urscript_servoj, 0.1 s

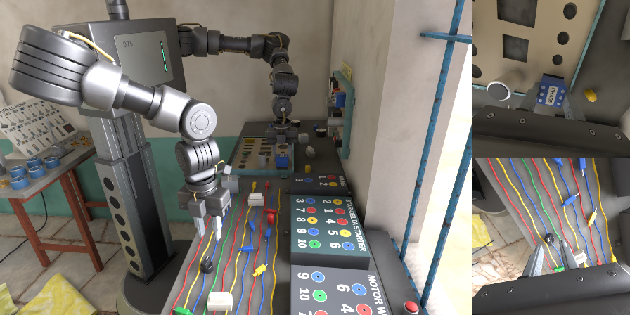R joints 95 33 -124 98 -59 0 -124, 520 -280 106, 0 0 -100, 99 14 0, 32. L joints 82 34 -112 98 -62 -10 82, 496 250 54, 2 -4 -100, 94 33 0, 43. Torso joints 814. Base. Camera 872 -696 555, -48 77 -43, 87 49 -8
servoj([1.6631, 0.5702, -2.1667, 1.7033, -1.0222, 0.0077, -2.1722]) # right
rq_move(180) # right
servoj([1.4317, 0.5934, -1.9539, 1.7059, -1.0841, -0.1705, 1.4230]) # left
rq_move(156) # left
set_torso([0.814])
set_base([0.000, 0.000, 0.0000])

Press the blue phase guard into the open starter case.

servoj([1.6636, 0.5712, -2.1668, 1.7024, -1.0221, 0.0091, -2.1741]) # right
servoj([1.4565, 0.5198, -1.9928, 1.6686, -1.1480, -0.1510, 1.4859]) # left
rq_move(180) # left
set_base([0.000, 0.000, -0.0002])
